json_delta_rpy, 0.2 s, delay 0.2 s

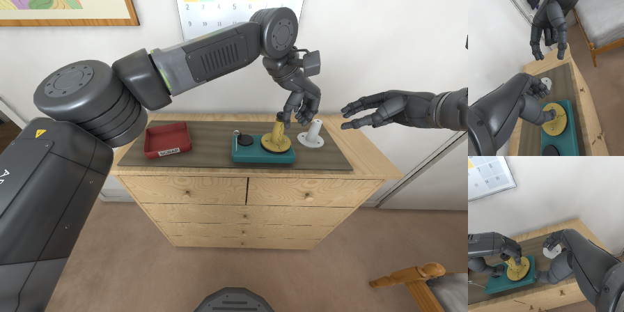R 491 -280 197, 36 67 -65, 88 -47 0, 56, tips 15 11 124, 24 82 125, 6 82 125, -10 40 66, -21 39 60. L 518 -166 168, 1 0 -100, -34 94 0, 36, tips 17 -22 124, 21 -72 125, 4 -72 125, -13 -73 122, -28 -75 109. Base. Camera 142 -3 398, 72 1 -69, 1 -100 -1

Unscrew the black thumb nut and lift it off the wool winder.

{"right": {"position": {"x": 0.1, "y": -1.2, "z": -0.3}}, "left": {"position": {"x": 35.6, "y": 13.0, "z": 0.0}, "rotation": {"roll": 0.1, "pitch": -0.1, "yaw": -0.7}, "grip": 0.38}, "base": {"forward": 0.0, "left": 0.1, "turn_left": 0.0}}
